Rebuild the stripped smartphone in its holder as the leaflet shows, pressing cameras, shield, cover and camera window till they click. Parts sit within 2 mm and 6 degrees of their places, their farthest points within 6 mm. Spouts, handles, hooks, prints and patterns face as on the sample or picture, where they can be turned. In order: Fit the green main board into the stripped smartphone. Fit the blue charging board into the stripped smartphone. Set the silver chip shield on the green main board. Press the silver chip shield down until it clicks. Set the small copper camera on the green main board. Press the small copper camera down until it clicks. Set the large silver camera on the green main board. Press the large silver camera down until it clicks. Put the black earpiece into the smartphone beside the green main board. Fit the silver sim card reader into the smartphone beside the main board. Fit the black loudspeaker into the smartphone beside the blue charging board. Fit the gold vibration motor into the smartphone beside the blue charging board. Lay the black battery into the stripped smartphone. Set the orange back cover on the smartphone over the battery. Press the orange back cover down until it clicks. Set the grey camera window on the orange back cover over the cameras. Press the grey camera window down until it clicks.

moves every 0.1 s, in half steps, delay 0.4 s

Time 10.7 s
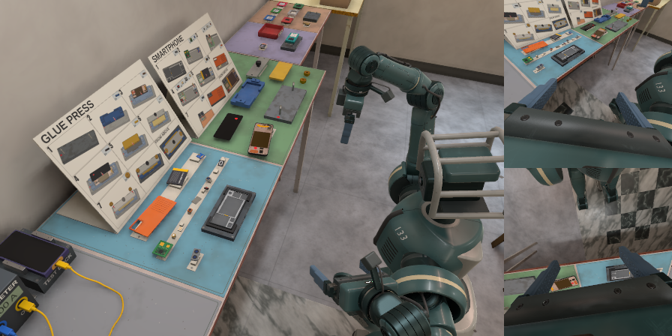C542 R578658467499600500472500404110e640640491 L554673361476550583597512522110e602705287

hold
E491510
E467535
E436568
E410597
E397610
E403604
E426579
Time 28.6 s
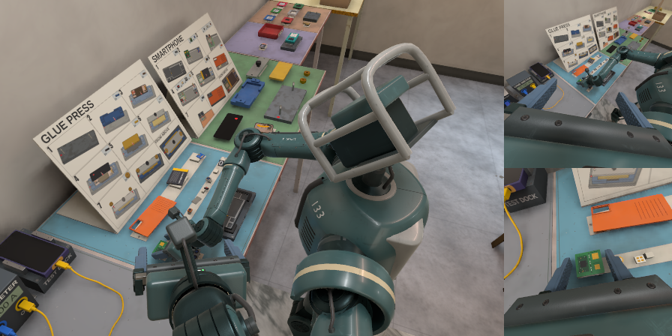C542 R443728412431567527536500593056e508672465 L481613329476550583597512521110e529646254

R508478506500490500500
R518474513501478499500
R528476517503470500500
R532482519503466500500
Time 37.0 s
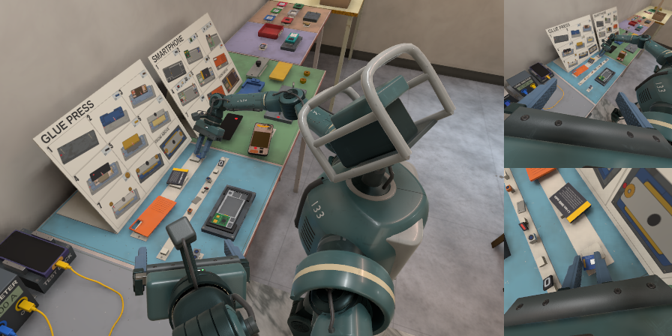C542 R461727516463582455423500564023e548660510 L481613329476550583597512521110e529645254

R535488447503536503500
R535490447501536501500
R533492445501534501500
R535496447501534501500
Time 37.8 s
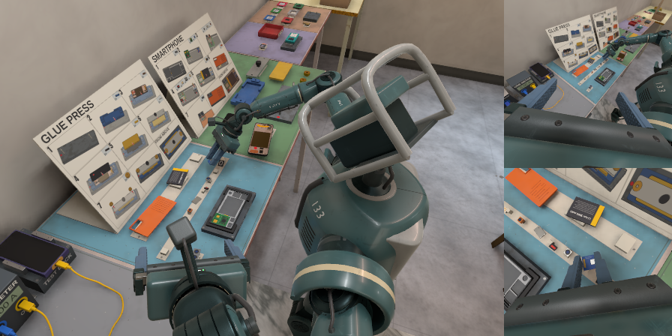C542 R475720497445582482461494592023e577650517 L481612329476550583597512521110e529645254

R533502451503536500500
R535504452503536500500
R535506452504538499500
R535508452504538499500
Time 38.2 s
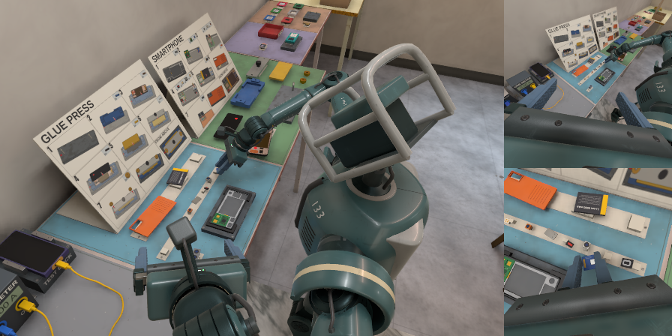C542 R483720486442582500487491599023e579651517 L481612329476550583597512521110e529645254

R532510455503534500500
R527514462503528500500
R519514473501520499500
R510514485500512500500
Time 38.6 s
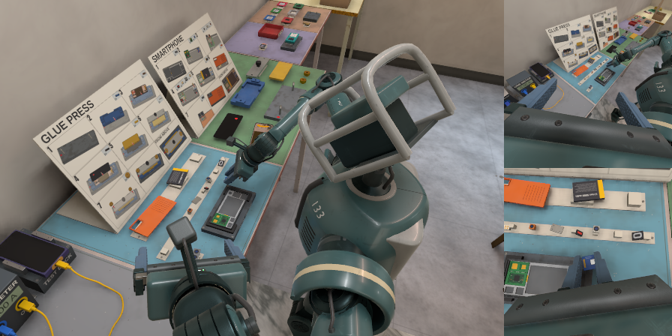C542 R491721475445582518515488598023e568652516 L481612329476550583597512522110e529645254

R506512494500506500500
hold
hold
R500502500
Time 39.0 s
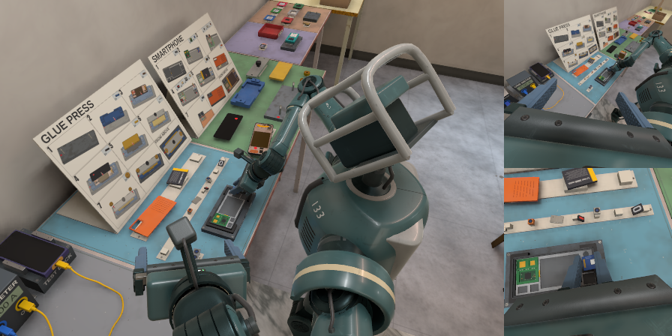C542 R496723468450581530533486593023e557654514 L481613329476550583597512522110e529645254

hold
hold
R500504500
R497508500
hold
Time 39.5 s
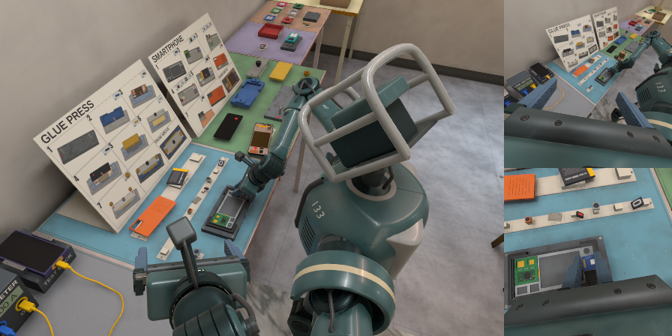C542 R497725467450581531535486593023e556655513 L481612329476550583597512522110e529645254

R500502500500500500505
hold
R500500500
R494492500501494501500
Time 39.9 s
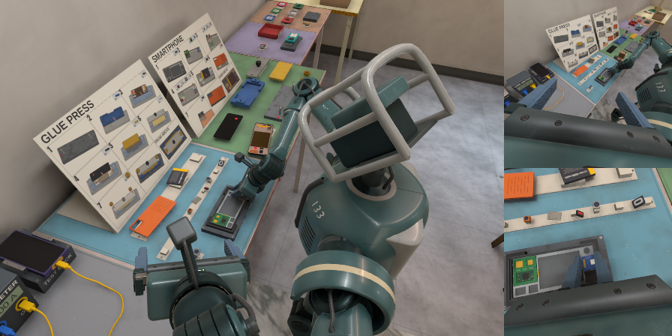C542 R496726467450581531535486593023e556655513 L481612329476550583597512521110e529645254

R489484497500488503500
R480482497499478504500
R472484497499468504505
R468488495497464506500
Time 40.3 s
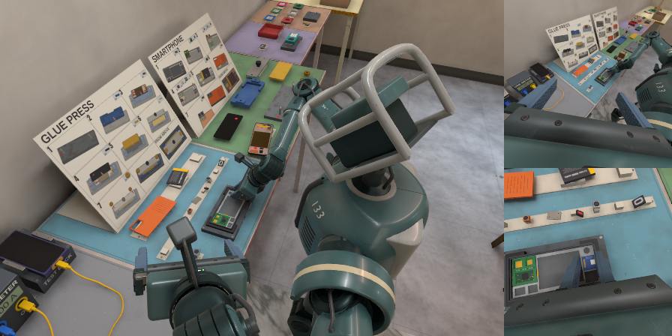C542 R496725467449581530533486593028e556655513 L481612329476550583597512521110e529645254

R469492494497464506500
R468494495497464506500
R468494495496464507500e523488503
R468496495494464506500e518492502
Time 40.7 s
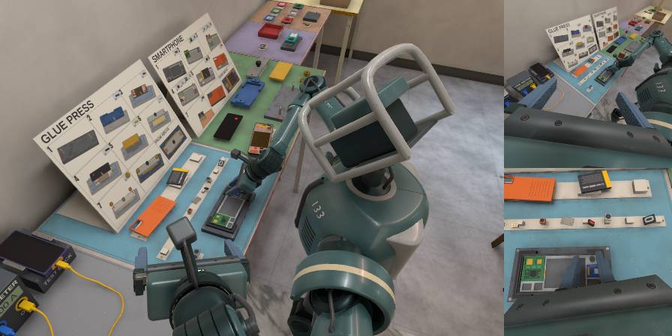C542 R490722466442579517512488599033e563653515 L481612329476550583597512521110e529645254

R468498495496464504500e516504502
R469500494496464504500
R470502495494462503500
R469502494494462503500
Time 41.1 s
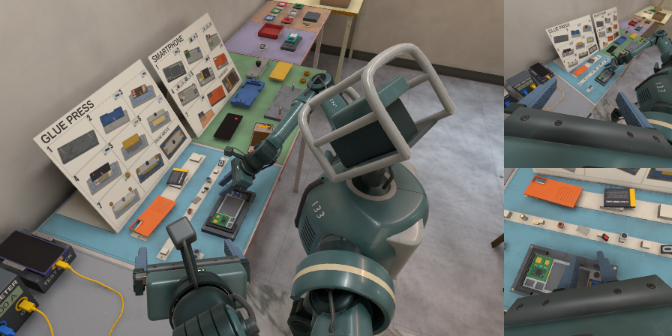C542 R483721465436577497485491599033e568652516 L481612329476550583597512521110e529645254

R468502495496464504500e483494497
R469504497496464504500e480504497
R470506498494464503500e479516495
R469508497494464503500e476528495
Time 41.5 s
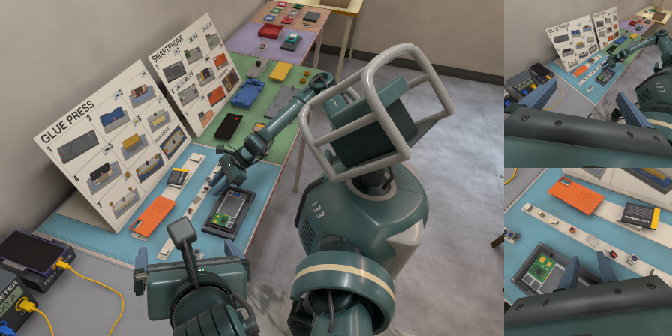C542 R476721464438575476458495591033e567651516 L481612329476550583597512521110e529645254

R470512495496464501500e473536493
R472516494496464501500e465536490
R473520495493466501500
R479522495494474500500
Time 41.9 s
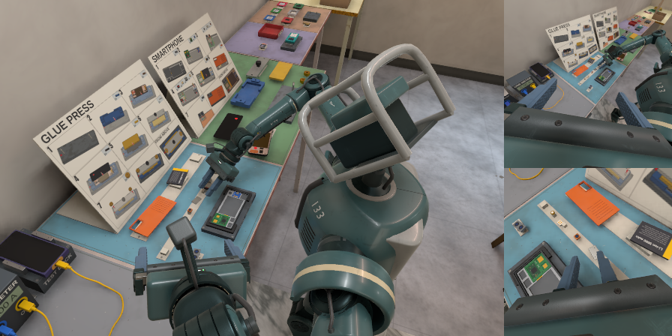C542 R469722463446572457436497577033e562654515 L481613329476550583597512522110e530645254

R489522497497484500500
R496514499
hold
hold
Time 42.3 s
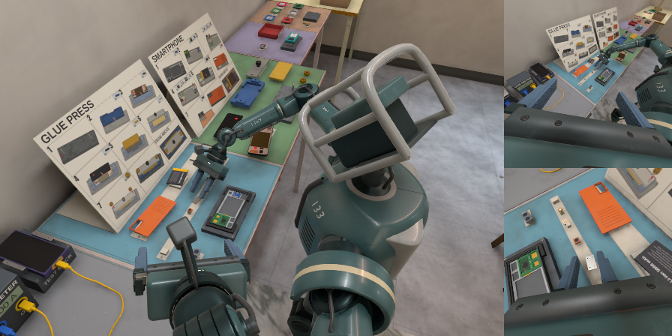C542 R463726462458570442419500559033e554662512 L481612329476550583597512522110e529645254

R500500500
hold
R500504500
R501510499
R501512499
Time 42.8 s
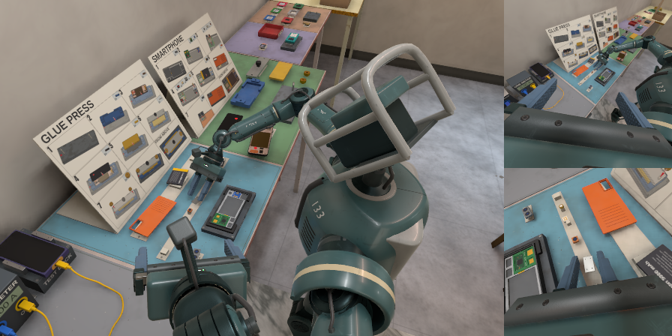C542 R462728462459569441418500557033e553663512 L481612329476550583597512521110e529645254

R501510499
R501506499
hold
hold
R500500500500498500484
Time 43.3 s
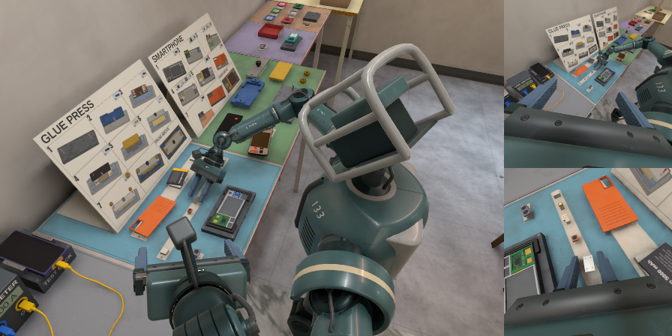C542 R463730462459569441418500557033e553664512 L481612329476550583597512521110e529645254

hold
hold
hold
R501494499
